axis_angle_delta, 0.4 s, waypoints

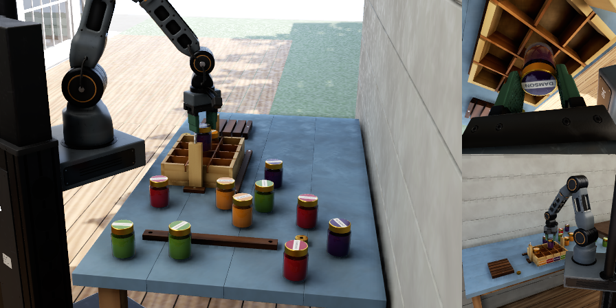R 303 -213 951, 0 0 -100, -99 16 0, 47. Base. Camera -873 -1470 1492, 67 65 -34, 70 -72 1

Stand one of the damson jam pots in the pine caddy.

position: 0.1 -0.1 -4.2; rotation: -0.65 -0.76 0.11 0.1; gripper: 3.9
base: 0.0 0.0 0.0
